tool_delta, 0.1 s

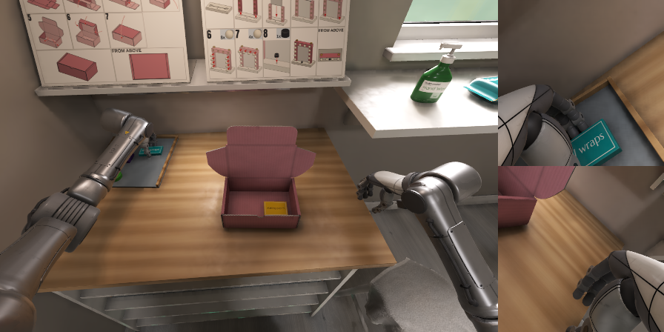R 370 551 394, 0 100 0, -31 0 95, 36, tips 14 25 134, 25 77 135, 7 77 135, -11 77 132. L -408 589 693, 0 100 0, 9 0 -100, 46, tips 13 -18 134, 25 -79 136, 6 -80 136, -11 -78 132. Base. Head 2 45. Camera 1373, 0 71 71, 100 0 0

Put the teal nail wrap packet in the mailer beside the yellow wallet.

R500500500500500500501t500500500i500501500m500500500r500500500 L500500499500500500483t501486498i499506499m500502499r500500500 B500500500
